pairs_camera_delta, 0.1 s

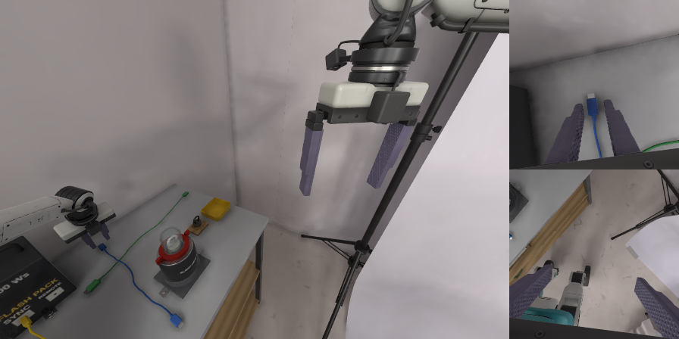R 159 25 312, 0 86 51, 99 -8 13, 128. L -572 262 626, -32 70 64, 51 -44 74, 32. Base. Camera 1392, 0 -86 -51

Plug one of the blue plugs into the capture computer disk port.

R: position x=+0 y=+0 z=+0 | L: position x=-5 y=+21 z=+11 rotation rx=+0.0 ry=-0.1 rz=+0.1 | base forward=+0 left=+0 turn_left=+0.0
